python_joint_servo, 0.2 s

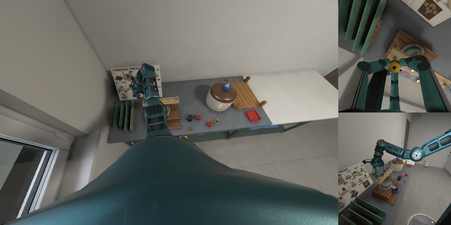R joints -6 46 59 40 -99 103, 606 122 262, 0 0 -100, 2 -100 0, 24, tips 0 -20 152, 17 10 152, -18 10 152. Torso joints 835. Base. Camera 93 -8 913, 49 -6 -87, -11 -99 0
arm.servo_j([-0.099, 0.806, 1.027, 0.701, -1.724, 1.800])
arm.gripper.move(0.024)
arm.move_thumb(0.000, -0.020, 0.152)
arm.move_index(0.017, 0.010, 0.152)
arm.move_middle(-0.018, 0.010, 0.152)
torso.move(0.835)
base.move(0.000, 0.000, 0.000)

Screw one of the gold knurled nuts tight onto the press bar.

arm.servo_j([-0.098, 0.808, 1.023, 0.701, -1.727, 1.801])
arm.gripper.move(0.010)
arm.move_thumb(0.000, -0.013, 0.149)
arm.move_index(0.010, 0.006, 0.149)
arm.move_middle(-0.009, 0.004, 0.148)
